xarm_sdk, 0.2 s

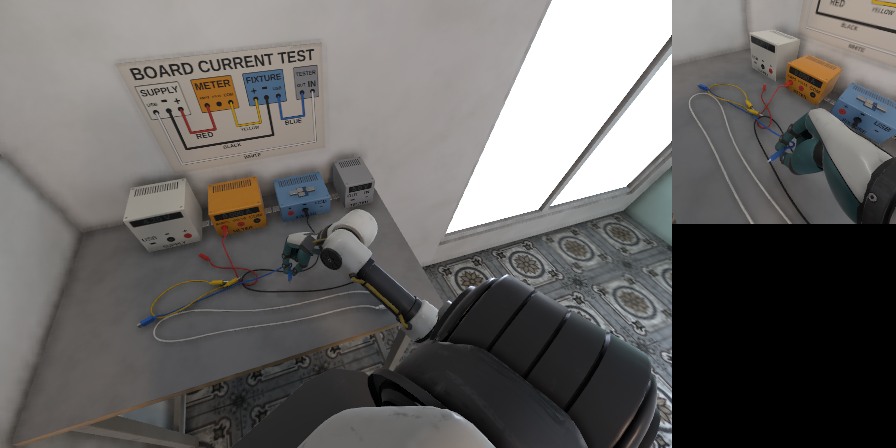R 407 -209 87, 0 48 -88, 100 0 0, 0, tips 7 43 123, 20 53 125, 7 45 63, -10 43 56, -22 42 51. Base. Head -40 49. Camera 51 -55 685, 50 -42 -75, -64 -77 0
arm.set_servo_cartesian([406.8, -208.9, 86.9, 179.8, -28.6, 90.3])
arm.set_gripper_position(0)
arm.move_thumb(6.8, 42.8, 122.6)
arm.move_index(20.4, 53.2, 125.0)
arm.move_middle(6.7, 45.1, 63.0)
arm.move_ring(-10.0, 43.2, 55.7)
arm.move_little(-21.9, 41.7, 50.6)
base.move(0.0, 0.0, 0.0)
head.move(-40.0, 48.6)

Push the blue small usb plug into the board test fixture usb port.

arm.set_servo_cartesian([407.8, -207.2, 81.7, 179.8, -28.7, 90.3])
arm.move_thumb(16.8, 55.8, 117.6)
arm.move_index(19.4, 40.2, 119.0)
arm.move_middle(6.7, 45.1, 62.9)
arm.move_ring(-10.1, 43.5, 55.6)
arm.move_little(-21.1, 40.9, 51.2)
base.move(0.0, 0.1, 0.0)
